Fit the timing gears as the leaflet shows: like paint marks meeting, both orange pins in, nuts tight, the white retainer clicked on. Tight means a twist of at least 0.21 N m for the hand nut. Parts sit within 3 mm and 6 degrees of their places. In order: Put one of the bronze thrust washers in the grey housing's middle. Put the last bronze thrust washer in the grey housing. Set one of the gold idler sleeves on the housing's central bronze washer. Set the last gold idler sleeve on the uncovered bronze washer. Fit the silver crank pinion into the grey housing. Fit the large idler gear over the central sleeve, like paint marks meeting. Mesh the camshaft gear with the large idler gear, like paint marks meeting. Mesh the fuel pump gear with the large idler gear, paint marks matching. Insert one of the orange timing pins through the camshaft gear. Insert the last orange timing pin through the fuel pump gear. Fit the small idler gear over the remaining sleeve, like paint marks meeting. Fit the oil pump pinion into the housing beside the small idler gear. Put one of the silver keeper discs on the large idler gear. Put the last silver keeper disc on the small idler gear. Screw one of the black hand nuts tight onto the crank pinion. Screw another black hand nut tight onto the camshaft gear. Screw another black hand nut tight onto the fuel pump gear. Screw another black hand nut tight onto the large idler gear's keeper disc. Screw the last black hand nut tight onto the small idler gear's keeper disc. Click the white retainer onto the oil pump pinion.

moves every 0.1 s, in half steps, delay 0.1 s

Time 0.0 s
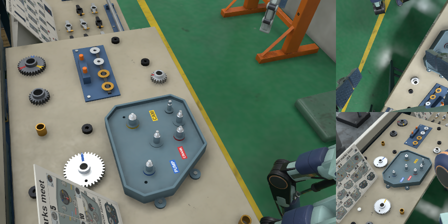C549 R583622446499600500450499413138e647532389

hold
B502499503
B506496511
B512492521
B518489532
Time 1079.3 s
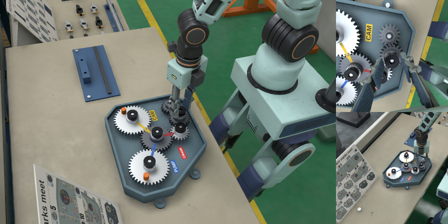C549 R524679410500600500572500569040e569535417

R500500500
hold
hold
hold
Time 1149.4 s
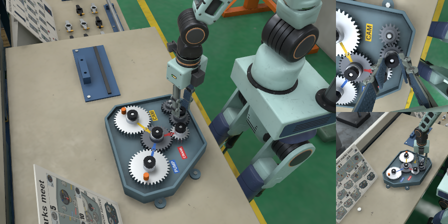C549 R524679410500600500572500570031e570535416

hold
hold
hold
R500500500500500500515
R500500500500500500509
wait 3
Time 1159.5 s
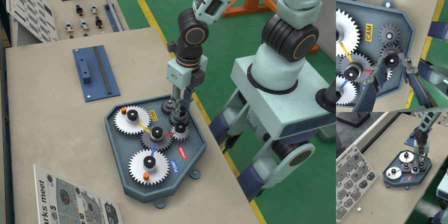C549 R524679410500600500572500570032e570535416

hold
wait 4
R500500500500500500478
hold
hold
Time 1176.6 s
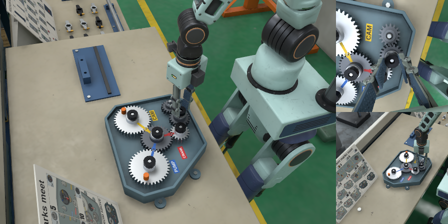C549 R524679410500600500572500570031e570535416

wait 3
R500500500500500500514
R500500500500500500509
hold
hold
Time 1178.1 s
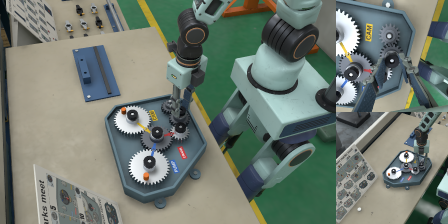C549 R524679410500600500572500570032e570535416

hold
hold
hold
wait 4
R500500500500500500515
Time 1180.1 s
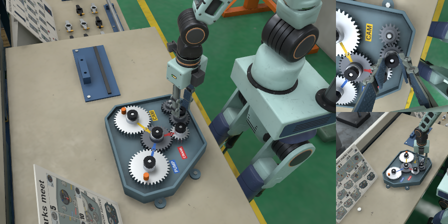C549 R524679410500600500572500570032e570535416

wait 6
R500500500500500500515
R500500500500500500509
hold
hold
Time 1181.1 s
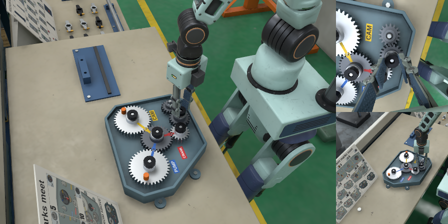C549 R524679410500600500572500570031e570535416

hold
hold
hold
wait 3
R500500500500500500478
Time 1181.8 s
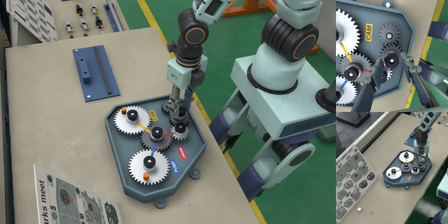C549 R524679410500600500572500570041e570535416

hold
hold
hold
hold
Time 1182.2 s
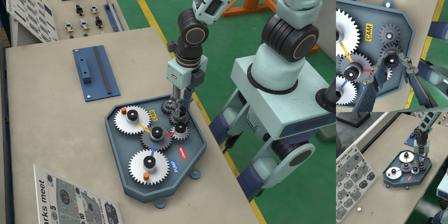C549 R524679410500600500572500570032e570535416

hold
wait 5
R500500500500500500514
R500500500500500500509
hold
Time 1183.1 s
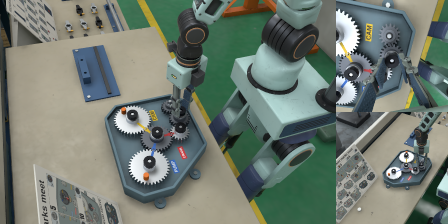C549 R524679410500600500572500570032e570535416

hold
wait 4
R500500500500500500478
hold
hold
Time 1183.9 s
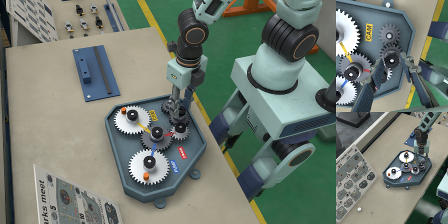C549 R524679410500600500572500570038e570535416

hold
hold
hold
hold
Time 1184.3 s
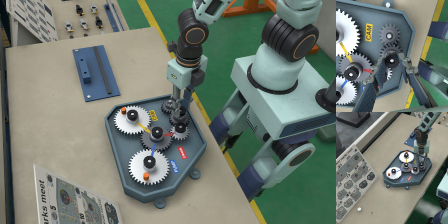C549 R524679410500600500572500570031e570535416

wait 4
R500500500500500500514
R500500500500500500509
hold
hold
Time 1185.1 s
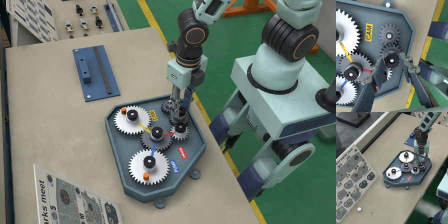C549 R524679410500600500572500570041e570535416

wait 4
R500500500500500500478
hold
hold
hold
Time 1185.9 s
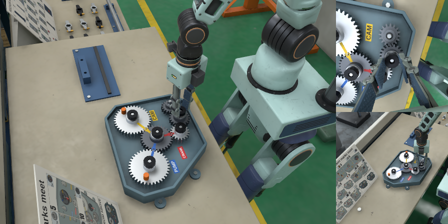C549 R524679410500600500572500570032e570535416

hold
hold
hold
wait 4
R500500500500500500514
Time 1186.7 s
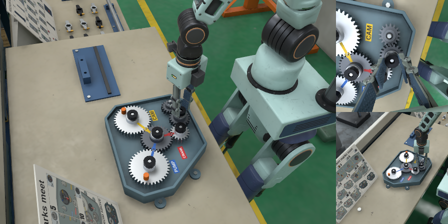C549 R524679410500600500572500570031e570535416

R500500500500500500509
hold
hold
hold
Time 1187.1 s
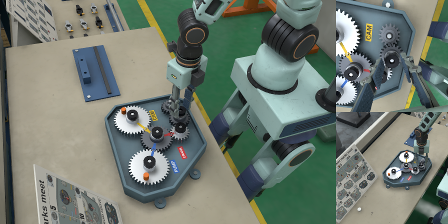C549 R524679410500600500572500570041e570535416

hold
hold
hold
R500500500500500500478
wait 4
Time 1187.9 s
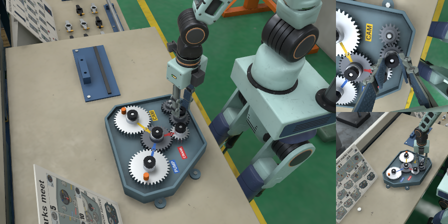C549 R524679410500600500572500570032e570535416

hold
hold
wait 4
R500500500500500500515
R500500500500500500509
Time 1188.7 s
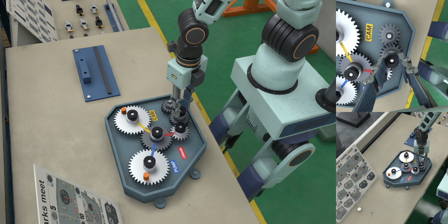C549 R524679410500600500572500570031e570535416

hold
hold
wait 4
R500500500500500500478
hold
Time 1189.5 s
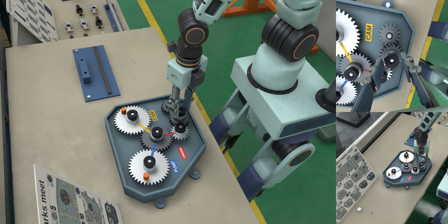C549 R524679410500600500572500570040e570535416

hold
hold
hold
hold
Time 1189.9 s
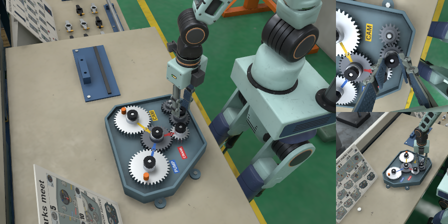C549 R524679410500600500572500570032e570535416

hold
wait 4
R500500500500500500515
R500500500500500500509
hold
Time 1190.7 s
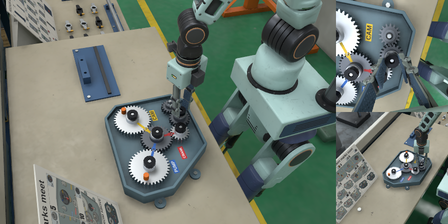C549 R524679410500600500572500570034e570535416

hold
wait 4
R500500500500500500478
hold
hold
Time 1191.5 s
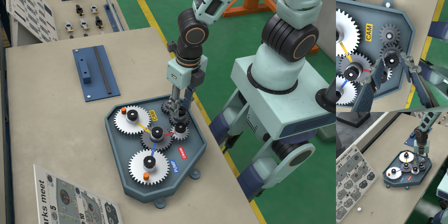C549 R524679410500600500572500570039e570535416

hold
hold
hold
hold
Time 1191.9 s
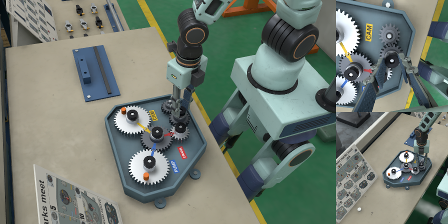C549 R524679410500600500572500570031e570535416

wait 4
R500500500500500500514
R500500500500500500509
hold
hold
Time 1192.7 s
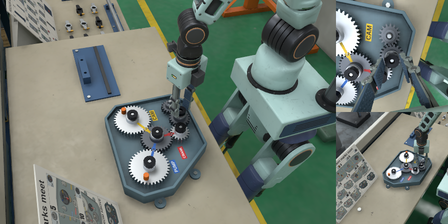C549 R524679410500600500572500570043e570535416

hold
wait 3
R500500500500500500478
hold
hold
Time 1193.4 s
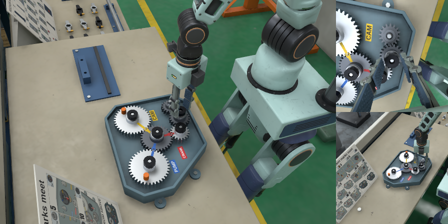C549 R524679410500600500572500570040e570535416

hold
hold
hold
hold
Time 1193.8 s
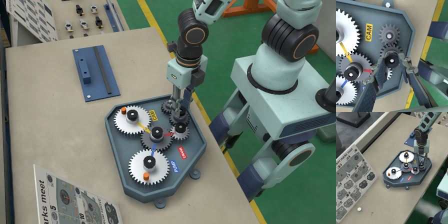C549 R524679410500600500572500570031e570535416

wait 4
R500500500500500500514
R500500500500500500509
hold
hold
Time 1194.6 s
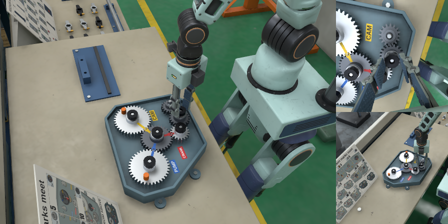C549 R524679410500600500572500570040e570535416

hold
hold
hold
hold
R500500500500500500478
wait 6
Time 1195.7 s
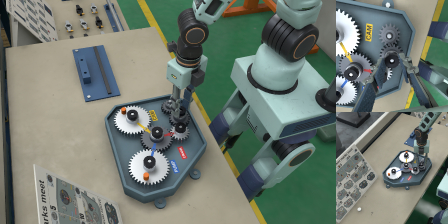C549 R524679410500600500572500570032e570535416

hold
hold
hold
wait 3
R500500500500500500515
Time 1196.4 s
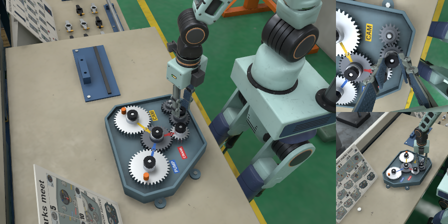C549 R524679410500600500572500570031e570535416

R500500500500500500509
hold
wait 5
R500500500500500500478
hold
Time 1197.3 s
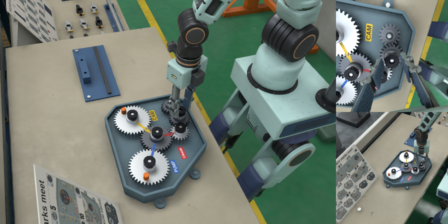C549 R524679410500600500572500570041e570535416

hold
hold
hold
hold
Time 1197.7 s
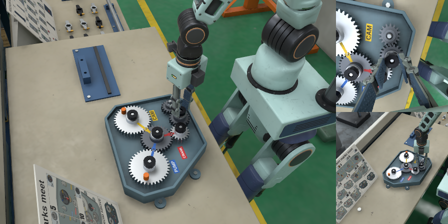C549 R524679410500600500572500570032e570535416

hold
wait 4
R500500500500500500515
R500500500500500500509
hold
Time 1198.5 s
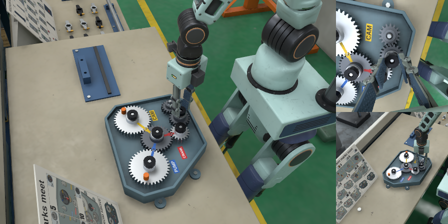C549 R524679410500600500572500570032e570535416

hold
hold
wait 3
R500500500500500500478
hold
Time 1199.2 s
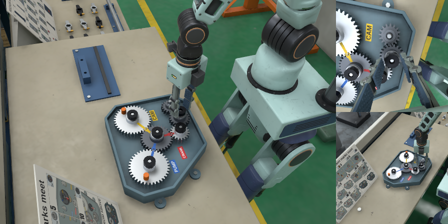C549 R524679410500600500572500570041e570535416

hold
hold
hold
hold
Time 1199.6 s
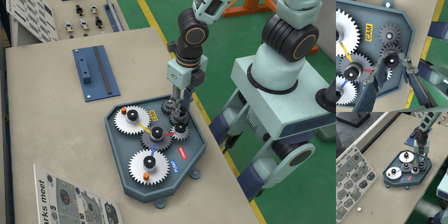C549 R524679410500600500572500570032e570535416

hold
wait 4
R500500500500500500515
R500500500500500500509
hold
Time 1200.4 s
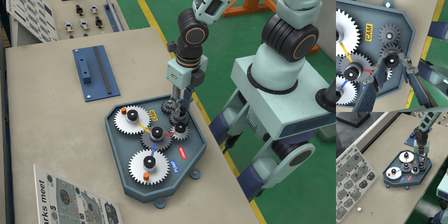C549 R524679410500600500572500570035e570535416

hold
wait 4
R500500500500500500478
hold
hold
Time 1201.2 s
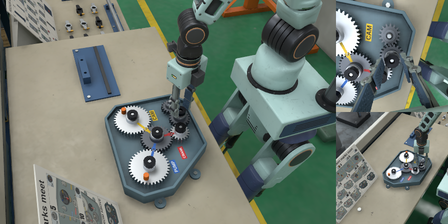C549 R524679410500600500572500570036e570535416

hold
hold
hold
hold
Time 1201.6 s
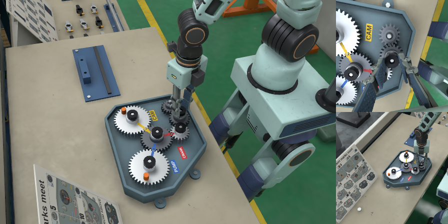C549 R524679410500600500572500570031e570535416

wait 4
R500500500500500500515
R500500500500500500509
hold
hold
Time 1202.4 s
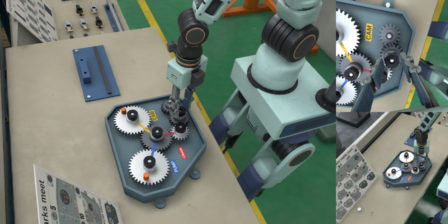C549 R524679410500600500572500570040e570535416

hold
hold
hold
hold
R500500500500500500478
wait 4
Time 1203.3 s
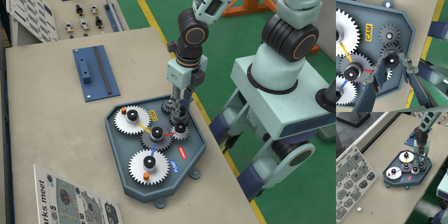C549 R524679410500600500572500570032e570535416

hold
hold
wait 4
R500500500500500500514
R500500500500500500509
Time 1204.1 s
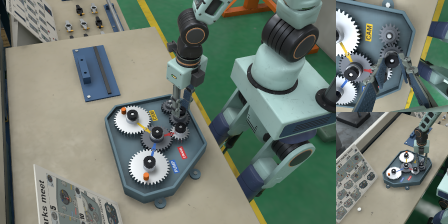C549 R524679410500600500572500570031e570535416

hold
hold
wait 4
R500500500500500500478
hold
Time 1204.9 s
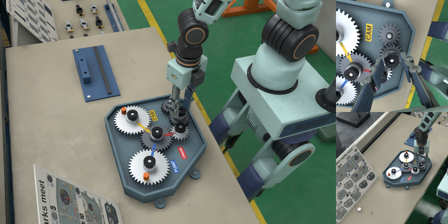C549 R524679410500600500572500570041e570535416

hold
hold
hold
hold
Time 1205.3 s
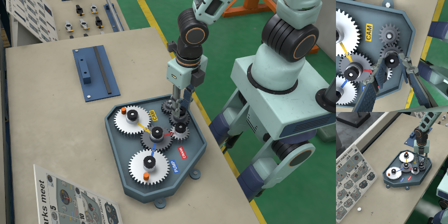C549 R524679410500600500572500570032e570535416

hold
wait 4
R500500500500500500515
R500500500500500500509
hold
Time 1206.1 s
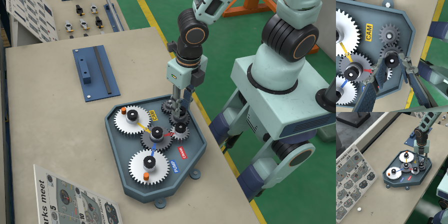C549 R524679410500600500572500570034e570535416

hold
hold
hold
hold
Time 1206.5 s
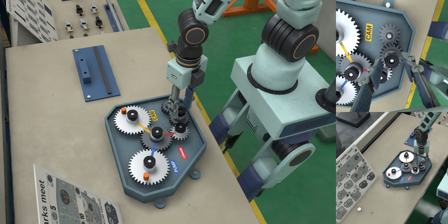C549 R524679410500600500572500570047e570535416

R500500500500500500505
hold
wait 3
R500500500500500500478
hold
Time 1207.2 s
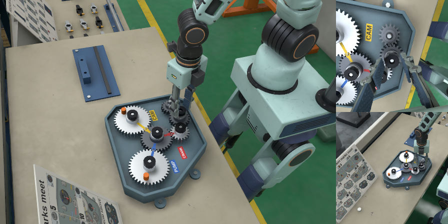C549 R524679410500600500572500570040e570535416

hold
hold
hold
hold
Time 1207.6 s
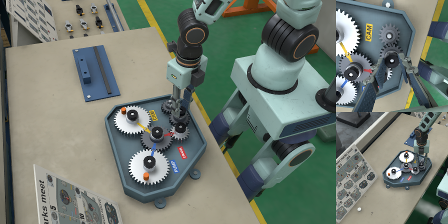C549 R524679410500600500572500570032e570535416

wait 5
R500500500500500500515
R500500500500500500509
hold
hold
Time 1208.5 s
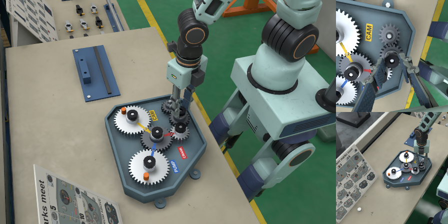C549 R524679410500600500572500570039e570535416

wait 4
R500500500500500500478
hold
hold
hold
